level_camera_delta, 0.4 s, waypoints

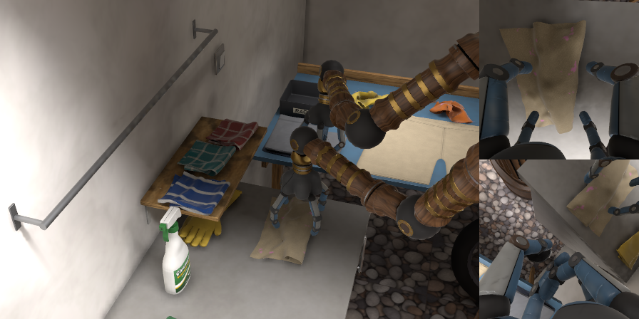R 256 1187 1649, -12 93 -35, -95 0 32, 73, tips 0 -32 179, -25 0 113, 0 61 181, 14 0 153. L 171 1239 1399, 0 100 0, 88 0 47, 143, tips 0 82 179, 81 0 179, 0 -81 179, -82 0 179. Base. Camera 2206, -1 59 81, 100 1 0

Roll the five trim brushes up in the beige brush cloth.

R500500500500500500499t500499500i499500500m500500500r502500498 L499503500500500500501t500500500i501500500m500500500r500500500
